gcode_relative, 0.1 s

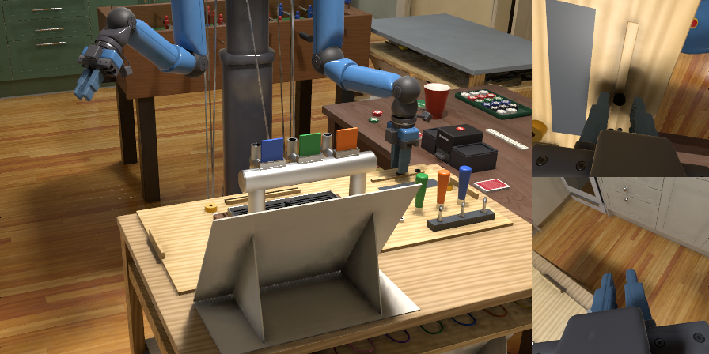R 392 -478 302, 63 -44 -64, -58 -81 0, 16. L 366 363 43, 0 0 -100, -98 -22 0, 28. Base. Camera 2126 -322 838, -90 15 -41, 17 99 1

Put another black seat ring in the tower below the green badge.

T2 G91 G1 X0.0 Y0.5 Z-4.6
